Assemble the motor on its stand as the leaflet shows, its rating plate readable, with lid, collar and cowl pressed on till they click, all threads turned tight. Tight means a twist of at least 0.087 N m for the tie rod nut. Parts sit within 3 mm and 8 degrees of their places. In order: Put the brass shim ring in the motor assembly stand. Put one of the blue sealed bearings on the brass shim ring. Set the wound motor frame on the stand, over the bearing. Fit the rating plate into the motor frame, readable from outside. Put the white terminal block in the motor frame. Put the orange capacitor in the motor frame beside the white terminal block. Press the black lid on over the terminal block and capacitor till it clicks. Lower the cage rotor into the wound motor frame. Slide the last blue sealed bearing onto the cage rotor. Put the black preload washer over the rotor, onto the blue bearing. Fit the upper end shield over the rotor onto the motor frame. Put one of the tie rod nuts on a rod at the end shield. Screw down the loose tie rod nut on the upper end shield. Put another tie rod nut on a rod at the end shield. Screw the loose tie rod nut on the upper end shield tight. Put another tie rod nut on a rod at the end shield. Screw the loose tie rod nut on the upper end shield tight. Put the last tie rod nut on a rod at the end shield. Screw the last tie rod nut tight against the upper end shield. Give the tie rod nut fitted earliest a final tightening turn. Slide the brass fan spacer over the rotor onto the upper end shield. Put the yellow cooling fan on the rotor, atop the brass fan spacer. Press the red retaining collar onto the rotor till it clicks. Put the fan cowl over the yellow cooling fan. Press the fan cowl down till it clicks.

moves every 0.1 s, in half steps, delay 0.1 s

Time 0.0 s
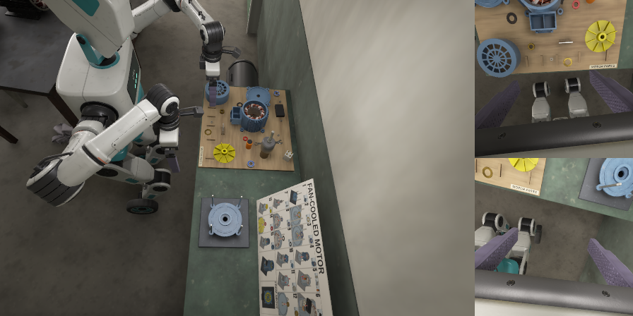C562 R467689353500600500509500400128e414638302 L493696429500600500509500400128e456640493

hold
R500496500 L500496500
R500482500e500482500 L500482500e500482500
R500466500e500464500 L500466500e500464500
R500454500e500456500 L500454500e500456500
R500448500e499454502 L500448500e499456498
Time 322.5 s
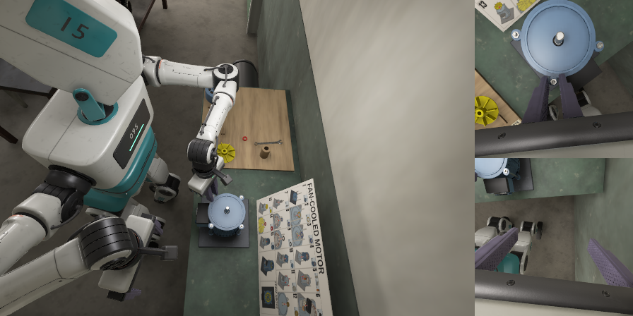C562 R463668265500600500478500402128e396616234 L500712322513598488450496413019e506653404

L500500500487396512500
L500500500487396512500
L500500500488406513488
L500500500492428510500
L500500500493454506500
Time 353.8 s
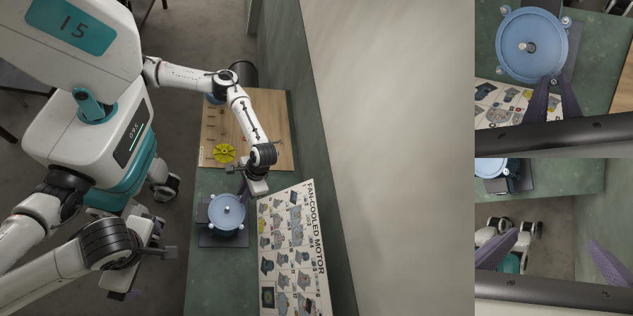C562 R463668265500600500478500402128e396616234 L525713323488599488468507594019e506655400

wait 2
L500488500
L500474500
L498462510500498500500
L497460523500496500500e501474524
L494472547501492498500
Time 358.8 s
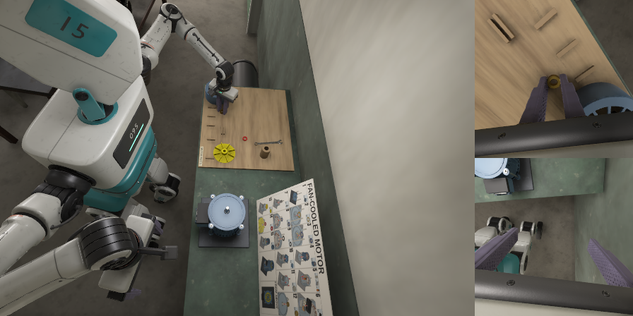C562 R463668265500600500478500402128e396616234 L505751448500600500413500550023e448661491

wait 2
L500488500
L500476496
L501462483500502500500
L500450468500506500500
L502448442500510500500
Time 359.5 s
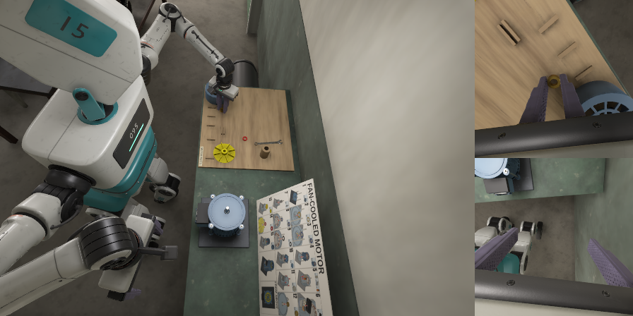C562 R463668265500600500478500402128e396616234 L505744445500600500414500551023e448660491

L502452421500512500500
L504458406500516500500
Re500502500 L504464400499516502500e583500467
L503466398499516502500
L503464398500516500500
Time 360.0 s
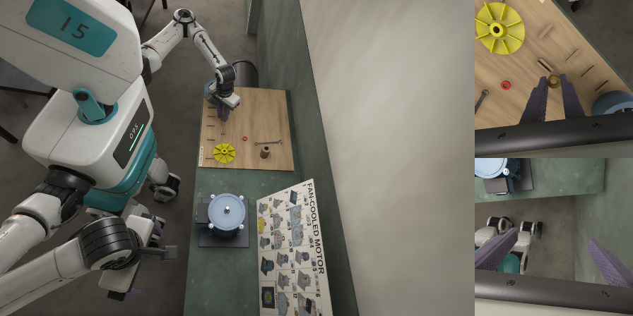C562 R463668265500600500478500402128e396616234 L506732421500600500421500562023e463662485

L503466398500516500500
L503466398498518499500
L503464398497518501500
L503464398497516501500
L503466398500516500500e567476411
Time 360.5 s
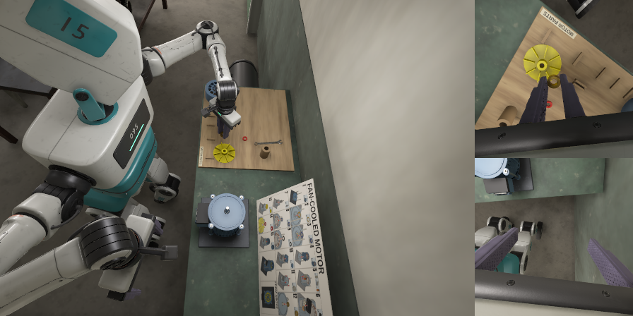C562 R463668265500600500478500402128e396616234 L507722393500600500433499574023e487660468

L503466398500516500500
L505464398498516499500
L505464398498516499500
L503466398498518499500
L503466398498518499500
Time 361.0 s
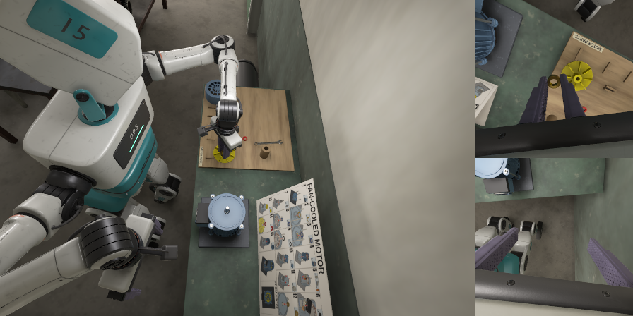C562 R463668265500600500478500402128e396617234 L508712364500600501445499584023e503654441

L502464399498516499500
L503464398498516499500e508474402
L503466398498516499500e500472400
L503466398498516499500e492476399
L505468398499516497500e483480398
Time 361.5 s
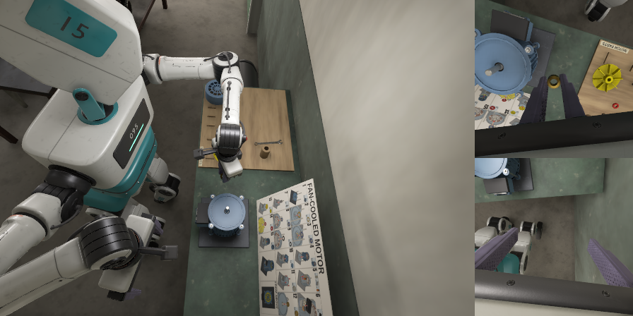C562 R463668265500600500478500402128e396616234 L509703335499600501459499591023e506647412

L504472400499516497500e476484400
L504478411498516499500e472486411
L504486426498512499500
L505494450499508497500
L503498471
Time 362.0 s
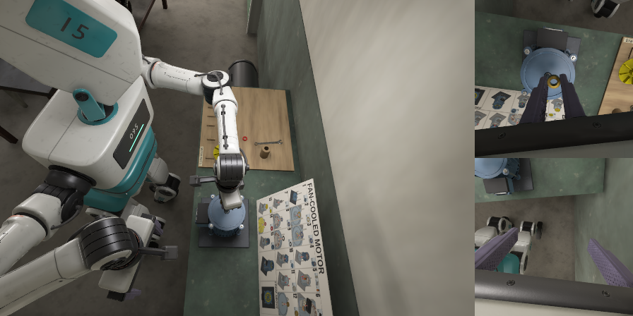C562 R463668265500600500478500402128e396616234 L509696311499600501472499596023e499643385

L503500488498502499500
hold
L502500501
hold
hold
L506506502
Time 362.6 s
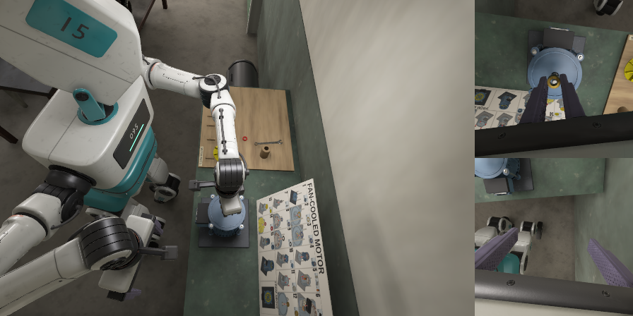C562 R463668265500600500478500402128e396616234 L510696309500600500474500596023e498643381

L512512503
L516520504499500497500
L516526504
L509532504
L502538501
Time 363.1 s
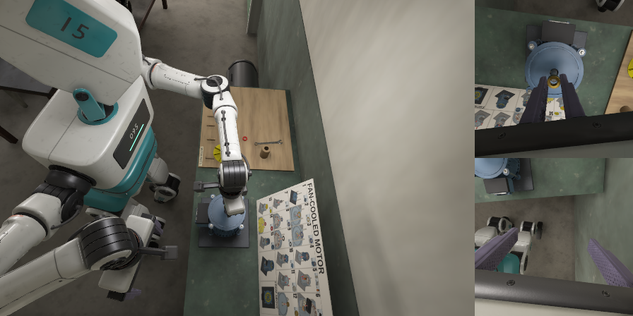C562 R463668265500600500478500402128e396616234 L513701310501600500474500596023e499645383

L500546500
L500550500
L500536500
L500518500
hold
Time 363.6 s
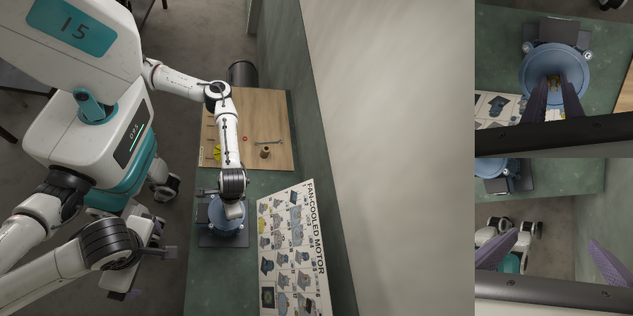C562 R463668265500600500478500402128e396616234 L513712310501600500474500597023e500652384

L500502500
hold
hold
L500502500500500500510
Le500494500
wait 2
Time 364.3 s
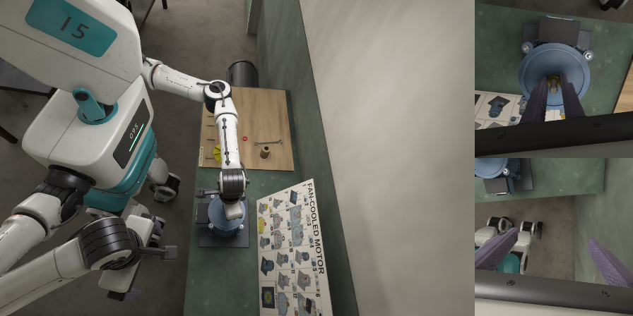C562 R463668265500600500478500402128e396616234 L513713310501600500474500596023e500652384

hold
hold
L500492500
L500482500
L500466500
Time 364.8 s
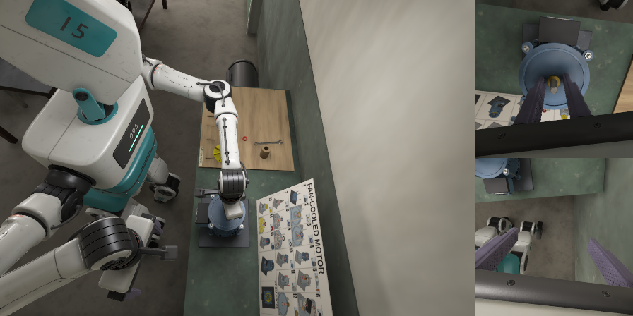C562 R463668265500600500478500402128e396616234 L513712310501600500474500596033e500651384

L500446500
L499436508
L499442523
L500466543500500500507
L498496562e522494563
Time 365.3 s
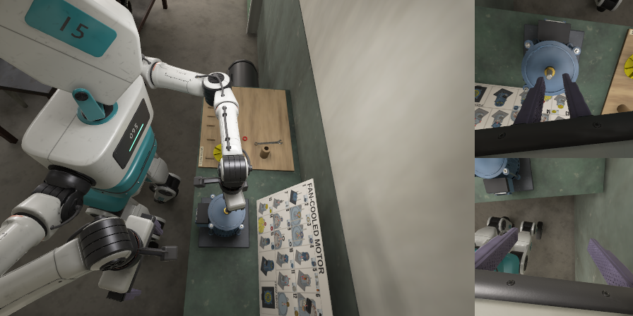C562 R463668265500600500478500402128e396616234 L513698313501600500474501597033e500645385

L497524576501500503500e526510580
L496542585e524522588
L497552587
L497552585
L496554585
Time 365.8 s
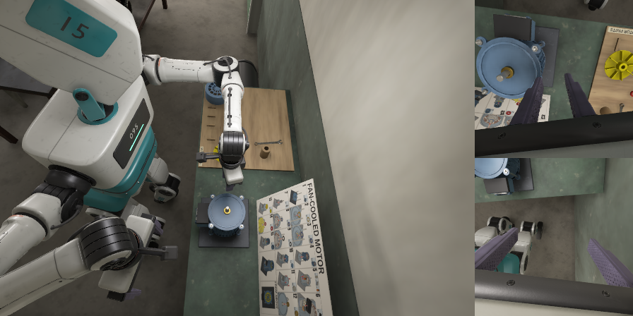C562 R463668265500600500478500402128e396616234 L512707335501600500474501597040e506648408

L497556587
L497554587
L497554585e487524583
L497554585e482520581
L497554585
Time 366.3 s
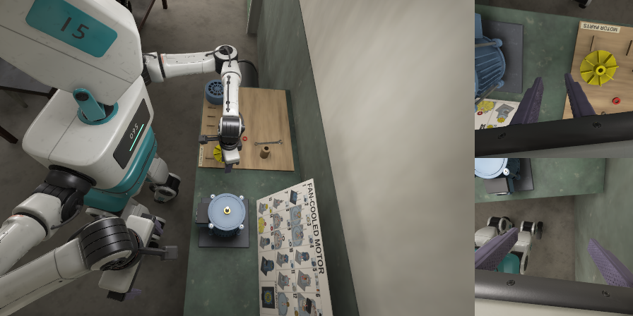C562 R463668265500600500478500402128e396617234 L511722360501600500474501597040e506657432

L496554585
L496554585
L498550579
L498542568
L497532549
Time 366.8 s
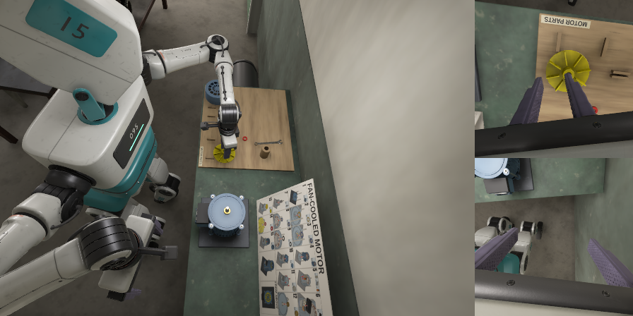C562 R463668265500600500478500402128e396616234 L510737382500600500474500597040e497664455

L499520530
L500510515
hold
hold
hold
L500506500
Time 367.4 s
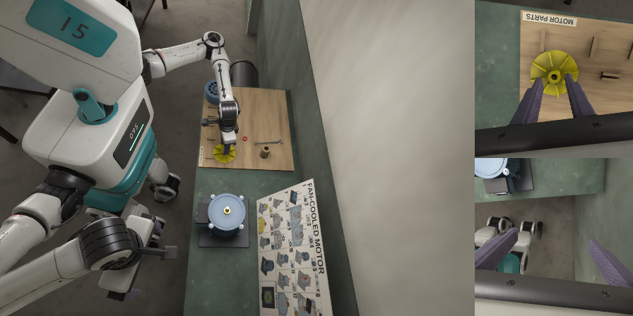C562 R463668265500600500478500402128e396616234 L510740388500600500474500597040e492666461

L500514500
L500522500
L500528500
L500524500
L500516500
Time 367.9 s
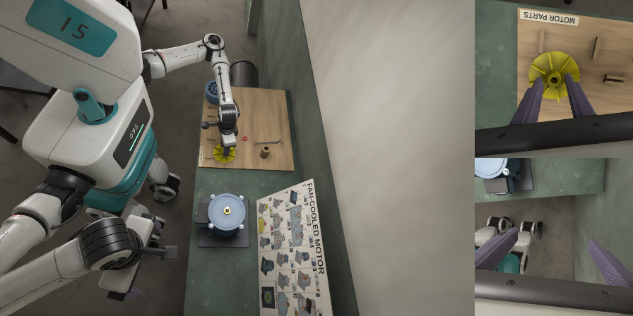C562 R463668265500600500478500402128e396616234 L510745388500600500474500597040e492668461

hold
hold
L500502500500500500479
hold
hold
hold
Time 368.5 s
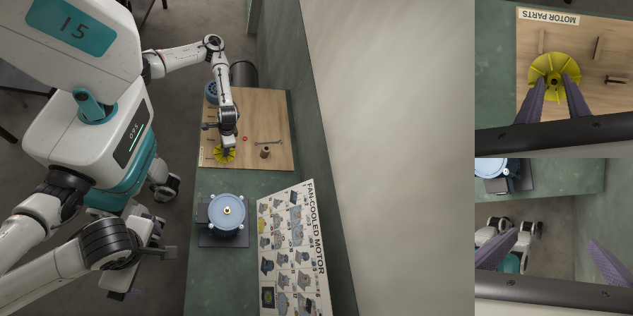C562 R463668265500600500478500402128e396616234 L510747388500600500474500597033e492669461

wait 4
L500490500
L500476500
L501456492e506474496
L502442479
L501432460
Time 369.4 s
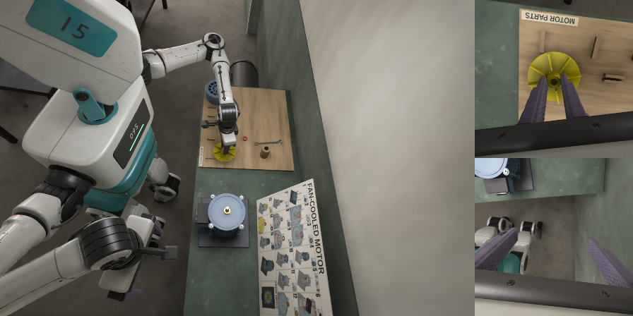C562 R463668265500600500478500402128e396616234 L510742388501600500474500597025e493666460

L502430442
L503432425
L504436417
L503440413
L503440413
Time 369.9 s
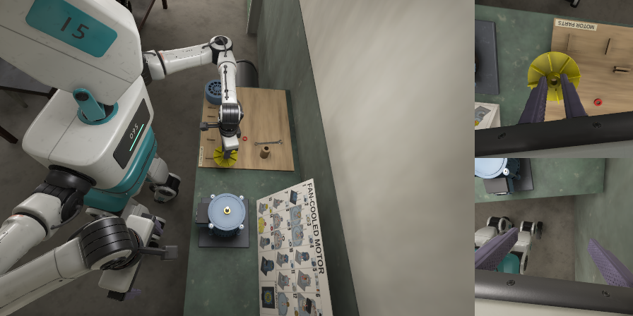C562 R463668265500600500478500402128e396616234 L511723371500600500474500597025e502659445

L503440413e520464415
L503440413e513460417
L503440415e506464416
L503440415e500466416
L503444413e493466411
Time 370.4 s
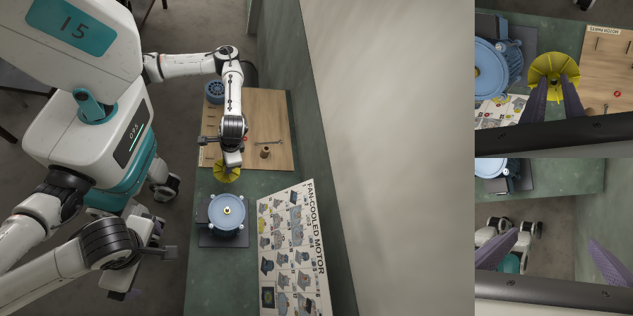C562 R463668265500600500478500402128e396616234 L511706346500600501474499597025e507649420

L504446411e487468406
L505458409e480474405
L504472406e474482405
L504488415498498499500e472490415
L505500431
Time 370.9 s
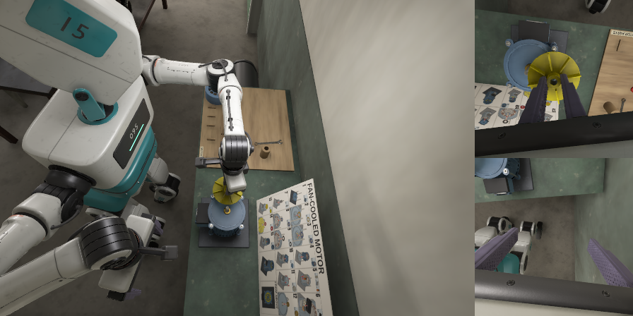C562 R463668265500600500478500402128e396616234 L512693321500600501474499597025e502641393

L504506454
L504506476
L502504490
hold
hold
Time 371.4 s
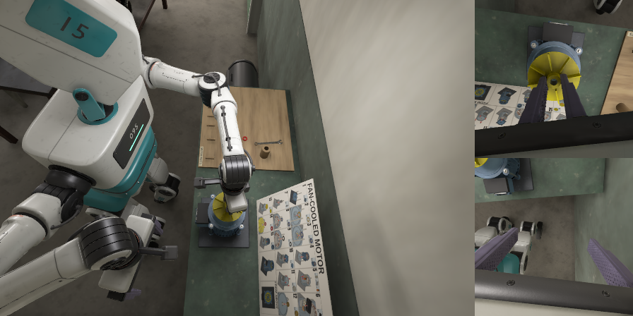C562 R463668265500600500478500402128e396616234 L513694310500600500473500596025e497641382

hold
L500506500
L500516500501500498500
L500526500
L500532500
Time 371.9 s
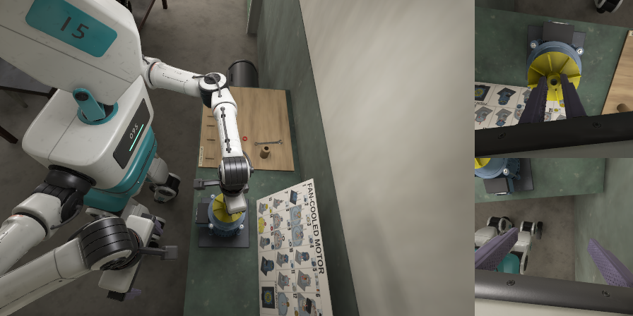C562 R463668265500600500478500402128e396616234 L513696310501600500473500596025e498642382

L500540500
L500544500
L500534500
L500518500
hold
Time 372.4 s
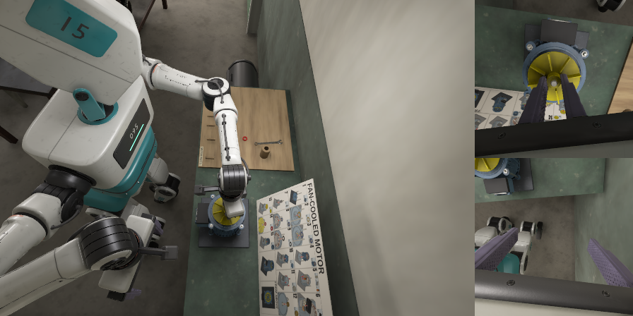C562 R463668265500600500478500402128e396616234 L513706310501600500473500596025e499648383

hold
hold
L500502500500500500510
hold
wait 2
L500496500
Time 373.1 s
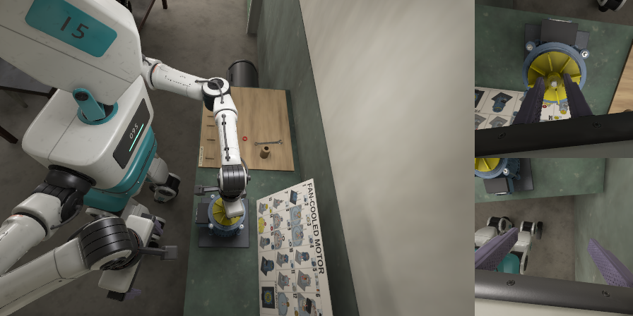C562 R463668265500600500478500402128e396616234 L513706310501600500473500596035e500648383

L500486500
L500470504
L502456512e498470506
L506458526500496500500
L510474545500492500500
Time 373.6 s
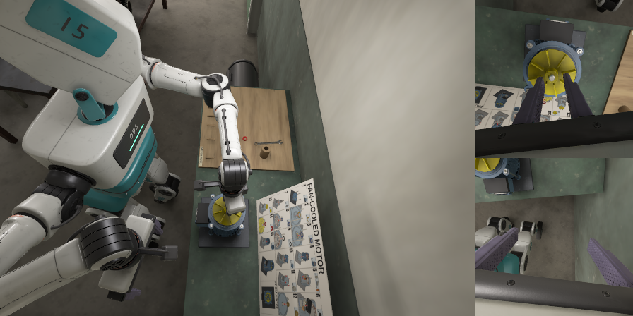C562 R463668265500600500478500402128e396616234 L513699311501600500473500596035e499644384

L515500564500490500503
L519524581500488500500
L519538590499488502500e526520590
L519544592501486503500e518520594
L519546592502486501500
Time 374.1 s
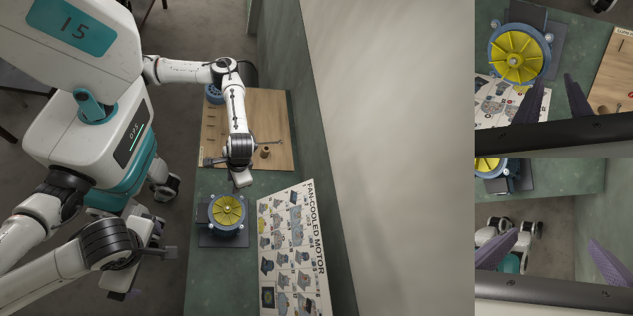C562 R463668265500600500478500402128e396616234 L518703332501600500462501593038e505646403

L521544591502486501500
L520544593502486501500
L519546592500486500500
L519546592499486502500e487522585
L520544593501486503500e482520581
